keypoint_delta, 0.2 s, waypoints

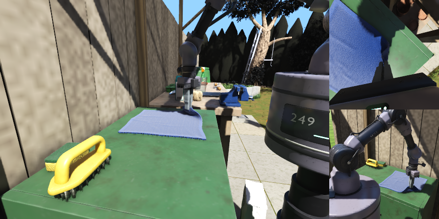R 112 202 787, 0 100 1, 76 -1 65, 4. Camera 251, 0 26 96, 100 1 0

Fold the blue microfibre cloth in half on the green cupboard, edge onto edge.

R470482483504500498493500496
